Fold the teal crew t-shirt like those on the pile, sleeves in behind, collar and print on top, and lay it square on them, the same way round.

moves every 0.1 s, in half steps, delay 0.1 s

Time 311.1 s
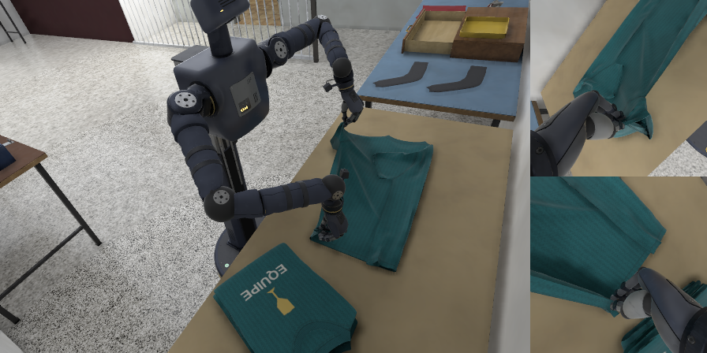C541 R515717427447579531568561460000t515538625i521552626m504551625r488547622l472549609e447651402 L553691543474593525433464565000t514453624i523443628m505453624r487453622l472451609e540622625

hold
hold
hold
L509474487
hold
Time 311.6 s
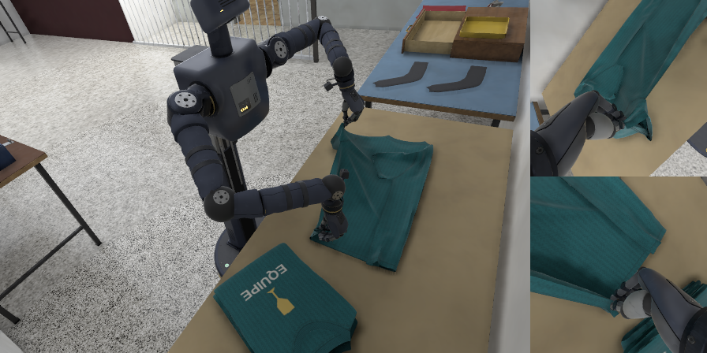C541 R515717427447579531568561460000t515538625i521552626m504551625r488547622l472549609e447651402 L553690542475593525433464565000t514453624i523443627m505453624r487453622l472451609e540623625

L509472485
L511470485
L511468483
L511466483
L511468483
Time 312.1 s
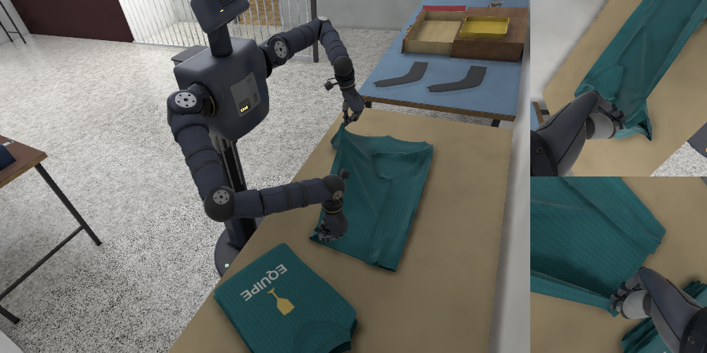C541 R515717427447579531568561460000t515538625i521552626m504551625r488547622l472549609e447651402 L554689541475593525433464565000t515451623i523444627m505453624r487453622l472451609e540623625

Lt506466477
hold
hold
R502498504 L500500504t501501499i498507497m500499500r500496500l500496500
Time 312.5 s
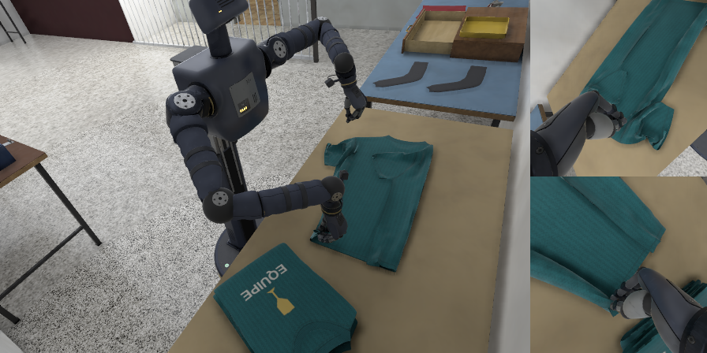C541 R515718426447579531568561460000t515538625i521552626m504552626r488547622l472549609e446651402 L555686539476594524433466566000t515448622i522447626m504453624r487453622l472451609e541624624

hold
R498498498 L498498498t501495497i498510496m500500499
Lt504472484i497523490m500506497
Lt504473485i498521491m500505497
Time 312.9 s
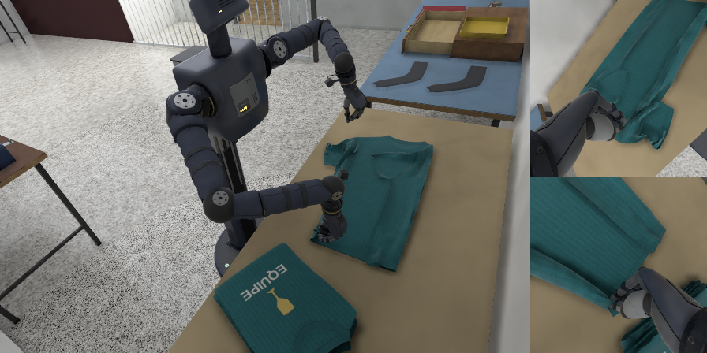C541 R515717427447579531568561460000t515538625i521552626m504552626r488547622l472549609e447651402 L555686539476594524433466566000t515451622i522446626m504453623r487449622l472447609e541624624

Lt502484492i498515494m500502499
Lt501499499i500507498m500499501
Lt500504500i501504499m500498502
Lt499507501i500502500m500497502
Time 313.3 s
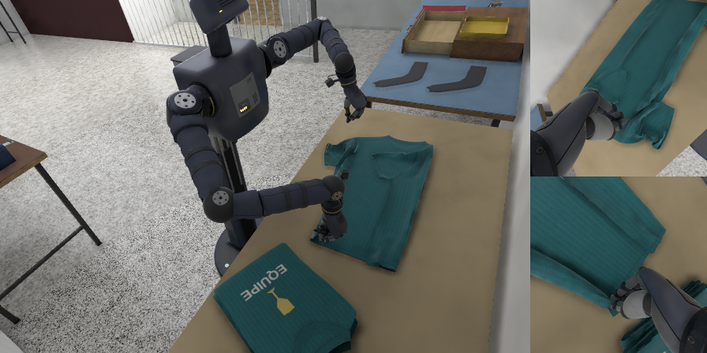C541 R515717427447579531568561460000t515538625i521552626m504552626r488547622l472549609e446651402 L555686539476594524432466566000t515450622i523446627m503452624r487449622l472447609e541624624

Lt499505500
Lt499503499i500502499
L500500500t499504501i500501500m499495502r500499500l500499500
L500504500t498515503i501491502m498485504r500490501l498490502
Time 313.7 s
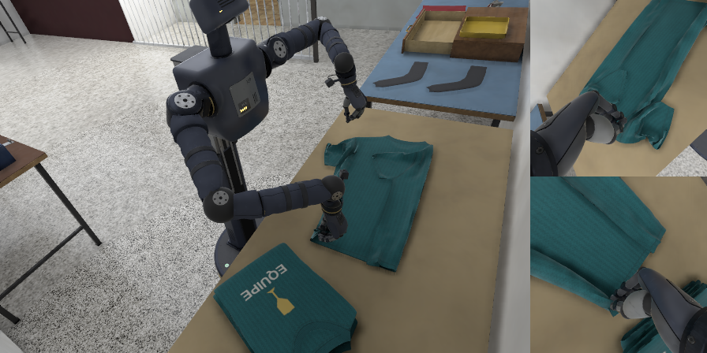C541 R515717427447579531568561460000t515538625i521552626m504552626r488547622l472549609e446651402 L555686539476594524432466566000t515453621i523447626m504453624r487449622l472447609e541624624

R500500500 L498510502t498532504i501475503m497475504r499475501l499477502
L498514502t499537501i501471501m499466500r500473500l500471500
L498518504498500498500i500476499m501475499r501481499l502478498
L498524506t501513499i498484498m502485498r501489499l502487498
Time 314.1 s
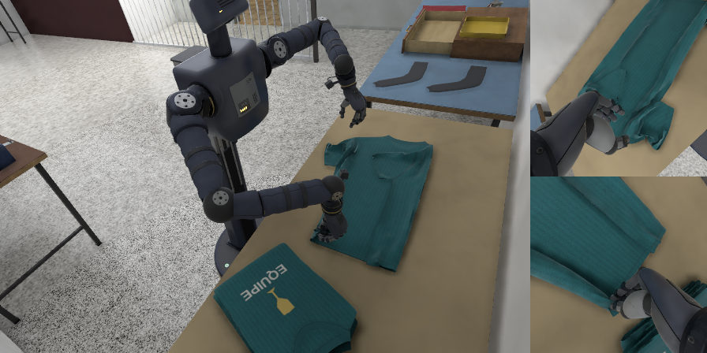C541 R515717427447579531568561460000t515538625i521552626m504552626r488547622l472549609e447651402 L555688540476594523432467566048t513485624i524422629m501423627r487424623l471421611e541624624

L496530506498500498500i498495498r501492499l501494499
L493534508496500496500i498500498m501499499
L491534509496500496500
L489534509496500496500
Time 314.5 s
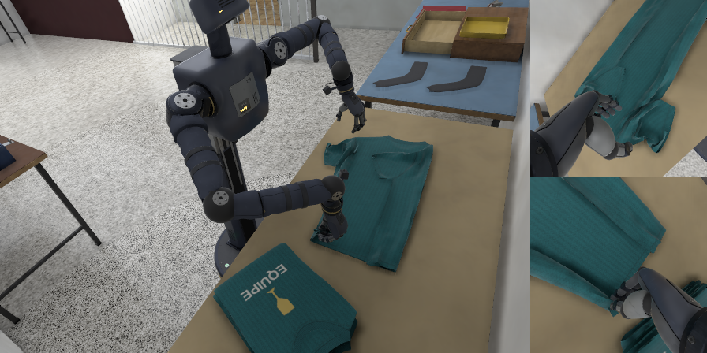C541 R515717427447579531568561460000t515538625i521552626m504552626r488547622l472549609e447651402 L554695541479595522432470566064t514493624i522414626m503414626r488414622l472412610e540622625

L489534509494500496500t501499501
L487534509494500494500i499501500
L487532511494500494500
L487530511492498493500
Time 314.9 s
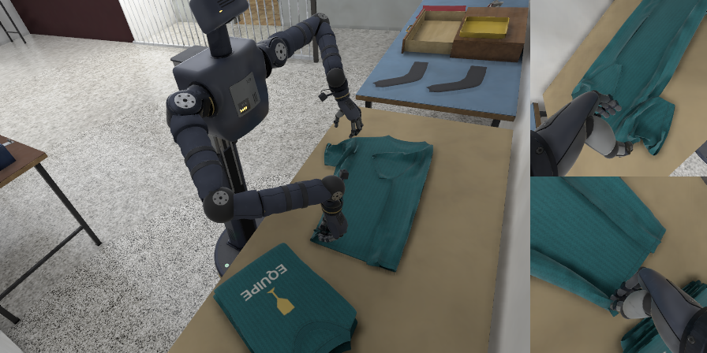C541 R515717427447579531568561460000t515538625i521552626m504552626r488547622l472549609e447651402 L552702543482597518431475568063t515492624i521414626m504414626r488414622l472412610e539620626

L485528511492498493500
L481526513493498491500
L479524516491498489500
L477522516489498489500
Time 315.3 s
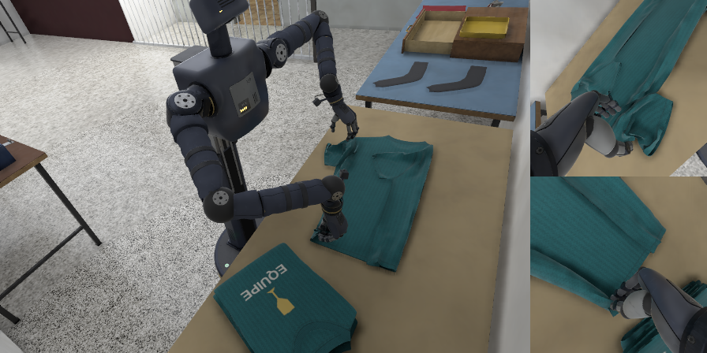C541 R515717427447579531568561460000t515538625i521552626m504552626r488547622l472549609e447651402 L549709545488598512429483568062t515492625i521415626m504414626r488414621l472412610e538618627

L477522516489498489500
L477524514491498489500
L477526514493498491500
L477528514493498491500
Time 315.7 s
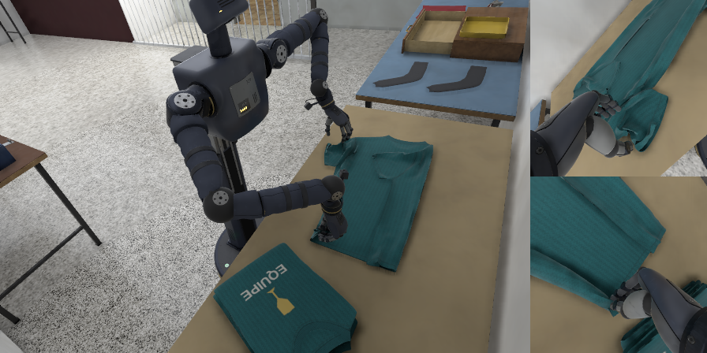C541 R515717427447579531568561460000t515538625i521552626m504552626r488547622l472549609e447651402 L544714549495600505427493568062t515492625i521415626m504414625r488414621l472412610e537615627

L479530512494498494500
L481530511494500496500
L485532507496500496500
L492532505
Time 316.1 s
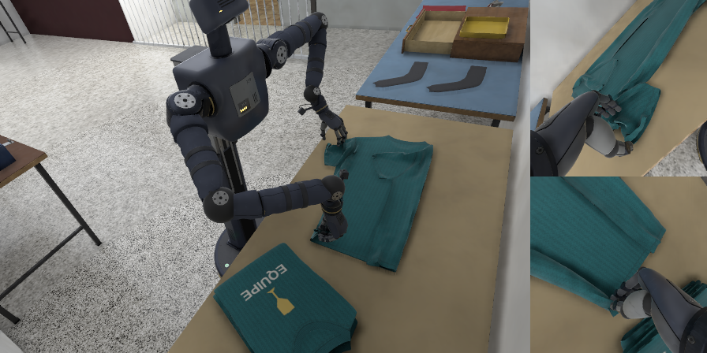C541 R515717427447579531568561460000t515538625i521552626m504552626r488547622l472549609e447651402 L540720551500600500426500567062t515492625i521415626m504414625r488414621l472412610e537619628

L496528502
L500524502
L500518500
L500514500
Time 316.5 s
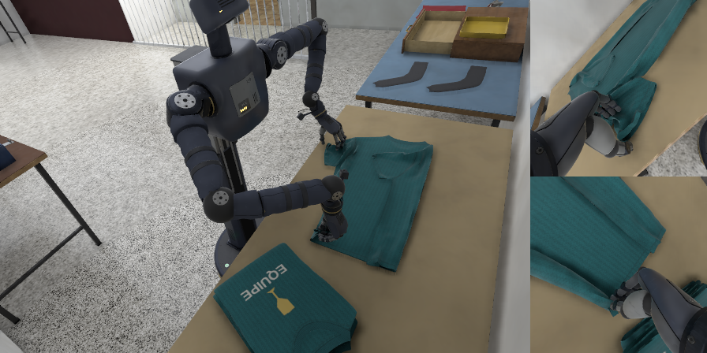C541 R515717427447579531568561460000t515538625i521552626m504552626r488547622l472549609e447651402 L539726552500600500426500567062t515492625i521415626m504414625r488414621l472412610e537625627

L500508500
L500504500
hold
hold
